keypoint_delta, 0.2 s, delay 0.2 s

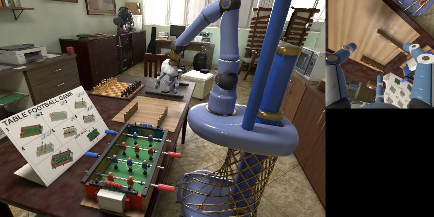R 39 403 1086, -18 98 4, -23 0 -97, 118, tips 0 -67 147, 58 33 147, -58 34 147. Base. Camera 620, 1 45 89, 100 -3 0

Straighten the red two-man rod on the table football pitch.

done
